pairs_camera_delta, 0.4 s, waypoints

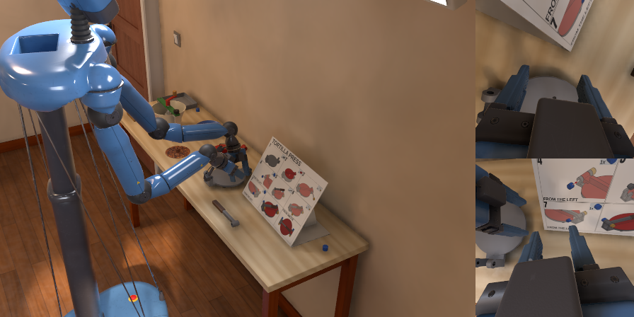R -1 63 2267, 53 38 76, 65 39 -65, 42. L 10 81 2425, 21 94 26, -77 32 -55, 74. Base. Camera 1375, 1 -86 -51

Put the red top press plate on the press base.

R: position x=+1 y=-1 z=+0 rotation rx=-0.1 ry=-0.1 rz=-0.1 | L: position x=+4 y=+35 z=+15 rotation rx=+0.0 ry=+0.0 rz=-0.1
